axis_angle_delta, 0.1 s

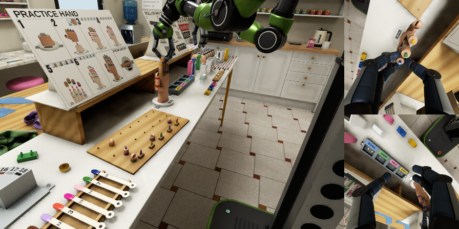R 494 -379 271, 0 0 -100, -73 68 0, 45, tips 0 -31 146, 12 31 147, -12 31 147. L 584 -147 225, -6 -3 -100, 90 43 -7, 2, tips 0 12 144, 12 -12 146, -12 -3 146. Base. Camera 171 727 433, 34 -82 -46, -92 -40 4

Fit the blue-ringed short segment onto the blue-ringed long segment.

right position: 0.0 0.0 0.0; rotation: -1.00 -0.07 0.06 0.1; gripper: 4.5; thumb: 0.0 0.0 0.0; index: 0.0 0.0 0.0; middle: 0.0 0.0 0.0
left position: -0.1 0.1 -0.6; gripper: 0.0; thumb: 0.0 -1.0 -0.4; index: 0.0 1.6 -0.7; middle: 0.0 0.0 0.0
base: 0.0 0.0 0.0
